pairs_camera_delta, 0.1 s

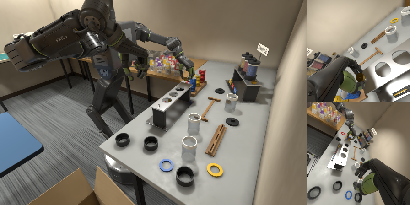R -64 -95 559, 5 85 53, 80 -35 49, 18, tips 15 30 124, 24 63 125, 6 63 125, -10 40 66, -21 39 60. L 202 -155 989, 7 85 52, -81 -26 53, 24, tips 15 -26 125, 24 -64 125, 6 -65 125, -10 -42 56, -22 -42 51. Base. Camera 573, -6 -85 -53

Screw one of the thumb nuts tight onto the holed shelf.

R: position x=+0 y=+0 z=+0 grip=-1 thumb thumb_x=+0 thumb_y=+0 thumb_z=+0 index index_x=+0 index_y=+0 index_z=+0 middle middle_x=+0 middle_y=+0 middle_z=+0 ring ring_x=+0 ring_y=+0 ring_z=+0 little little_x=+0 little_y=+0 little_z=+0 | L: position x=+0 y=+4 z=+2 rotation rx=+0.8 ry=-0.1 rz=+0.1 grip=-15 thumb thumb_x=+1 thumb_y=-8 thumb_z=-2 index index_x=+0 index_y=+3 index_z=-1 middle middle_x=+0 middle_y=+6 middle_z=-3 ring ring_x=+0 ring_y=+0 ring_z=+0 little little_x=+1 little_y=+0 little_z=+0 | base forward=+0 left=+0 turn_left=+0.0
